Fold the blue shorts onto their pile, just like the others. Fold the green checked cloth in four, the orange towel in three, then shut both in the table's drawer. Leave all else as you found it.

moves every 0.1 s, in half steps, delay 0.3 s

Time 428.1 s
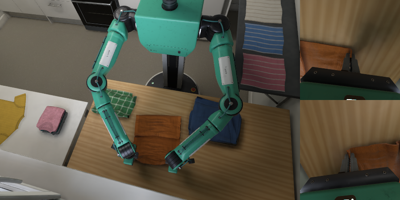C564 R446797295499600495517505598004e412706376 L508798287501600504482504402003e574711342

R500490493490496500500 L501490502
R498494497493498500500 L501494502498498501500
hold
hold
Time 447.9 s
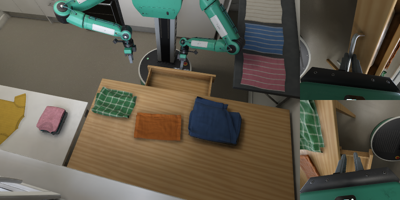C564 R441770455499597474506526596022e358681483 L531822467483570430484428432012e611746460

hold
L504500512
L504500516
L505500521e507506513
L506500523e508508519
L506500523e509506516
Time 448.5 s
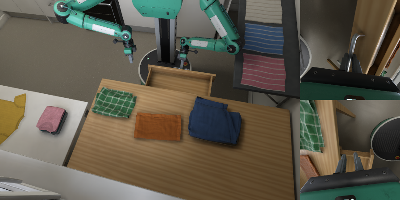C564 R441770455499597474506526596022e358681483 L531822469483570430484428432012e611746460

L506500523e508506514
L506500523e508506514
L506500523
L506500523
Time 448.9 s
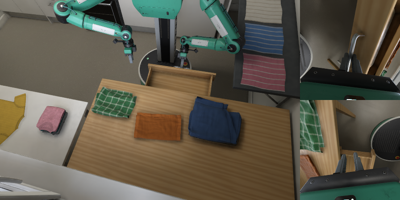C564 R441770455498597474506526596022e358681483 L532822471483570430484428432012e612747463

L506500523
L505500524
L505500524e505506514
L505500524e509506516
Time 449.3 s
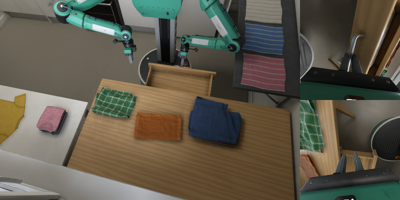C564 R441770455499597474506526596022e357681483 L532822473483570430484428432012e614748465

L506500523e509504516
L506500523e508504514
L506500523e509504516
L506500523e505504514
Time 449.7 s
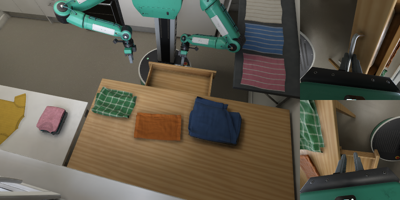C564 R441770455498597474506526596022e358681483 L533822476483570430484428432012e614750467

L506500523e503504510
L506500523
L506500523
L506500523
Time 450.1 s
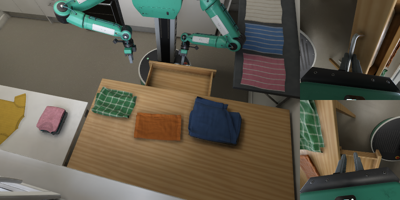C564 R441769455499597474506526596022e358681483 L534822478483570430484428432012e616751470

L506500523
L506498523
L506498523
L506498523
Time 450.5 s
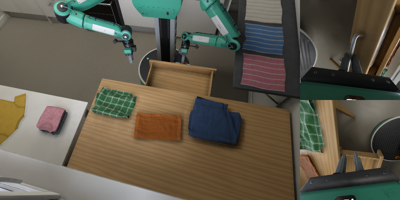C564 R441770455499597474506526596022e358681483 L534822481483570430484428432012e616751472

L505498524
L505498524
L506498523
L506498523e506504515
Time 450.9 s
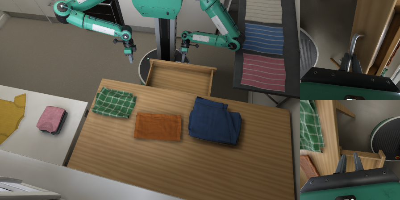C564 R441770455499597474506526596022e358681483 L535822483483570430484428432012e616752473

L506498523e508504519
L505498524e508504519
L506498523e507502517
L506498523e506502515
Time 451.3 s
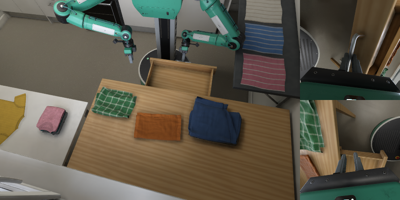C564 R441770455499597474506526596022e358681483 L535822486483570430484428432012e617753475

L506498523
L506498523
L506498523
L506498523
